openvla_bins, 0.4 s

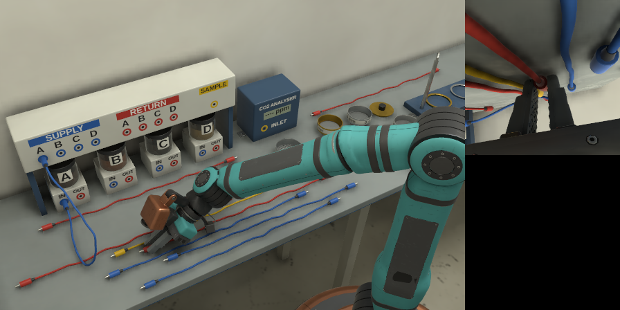R -207 231 1299, -72 67 15, 42 61 -67, 12. Camera 1056, 1 -74 -67

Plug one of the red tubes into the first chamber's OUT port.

123 84 92 128 138 139 0
